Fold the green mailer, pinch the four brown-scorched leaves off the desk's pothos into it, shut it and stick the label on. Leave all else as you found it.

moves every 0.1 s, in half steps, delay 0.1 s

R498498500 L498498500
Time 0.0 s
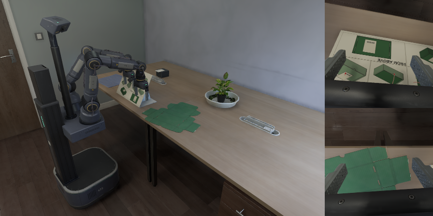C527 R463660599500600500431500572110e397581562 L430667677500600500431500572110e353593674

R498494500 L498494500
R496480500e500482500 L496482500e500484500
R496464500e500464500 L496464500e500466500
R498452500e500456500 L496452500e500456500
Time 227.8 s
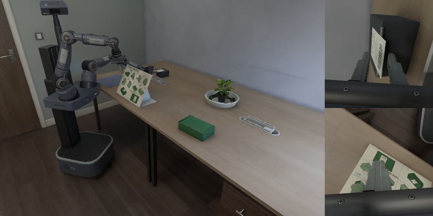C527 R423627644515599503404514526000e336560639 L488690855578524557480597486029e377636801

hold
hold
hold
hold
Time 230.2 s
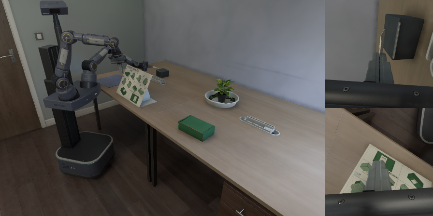C527 R423627644515599503404514526000e336560639 L474674845578524557480597486000e365613803

L485384430500508500500
R500502496 L487390428500510500500
R518522488 L489396422500510500500
R536544479 L488404416500510498500
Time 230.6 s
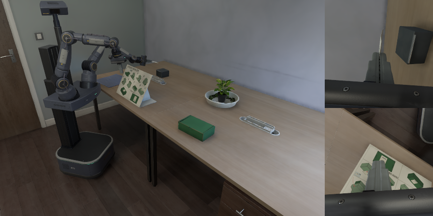C527 R423628644515599503404514526000e336561639 L471653831582524552480597487000e359594796

R543554473 L490414406500512498500
R545554473 L488420398500514498500
R545552473 L486428390500514498500
R545552473 L486438386500514500500
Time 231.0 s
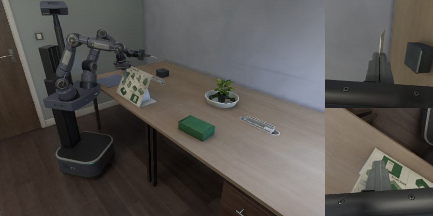C527 R432638639515599503404514526000e346566639 L469634811586523545480597489000e353577783

R545554473 L488444380500516500500
R545554473 L486452378500516498500
R545554473 L482462376500516498500
R543552473e550544497 L480470376500518498500
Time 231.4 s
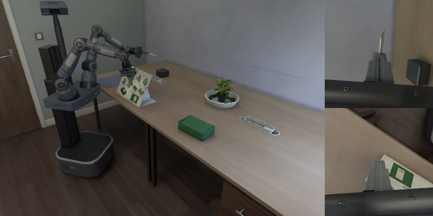C527 R442650633515599503404513526000e358573638 L467622785591522535479597491000e347566770

R543552473 L480478374500520498500
R540548477 L478486374500518498500
R524530484 L474490372502520498500
L470494369502520498500
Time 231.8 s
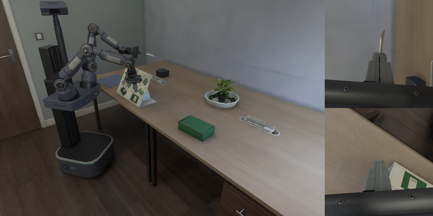C527 R452662628515599503404514526000e368583636 L463618758595521522480598494000e343562763

L466498373500520498500e514506510
L464502375500520498500
L458506379500518498500
L452510375500520498500
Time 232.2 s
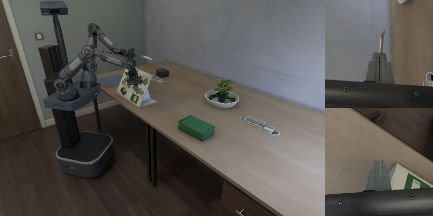C527 R453663627515599503404514526000e369584636 L456617730598520508480598498000e345563763

L450516379500520498500
L448522383500518500500
L448534385500516500500e618550500
L452546389500516498500
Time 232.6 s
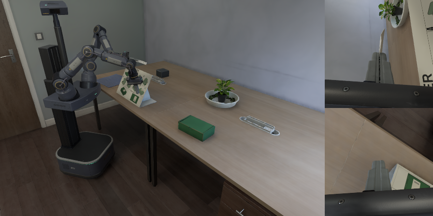C527 R453663627515599503404514526000e369584636 L446621704598519494481598501000e358567766

L458562395500516498500
L462572401500514498500
L466582407500512498500
L470588411500510498500
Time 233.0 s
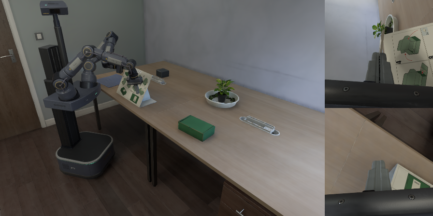C527 R453663627515599503404514526000e369584636 L437634681597518483482598503000e387581756

L480590418500510500500e584592400
L486596416500510500500e568594399
L500596418e550592401
L512594416500504500500e536590409
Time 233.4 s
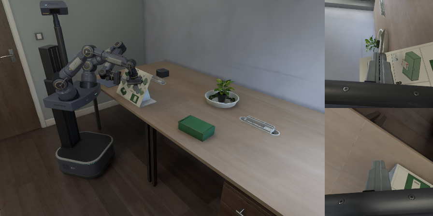C527 R453663627515599503404514526000e369584636 L433654662596517476483598504000e406600734

L525592420
L531584429500502500500
L521552456
L506514488
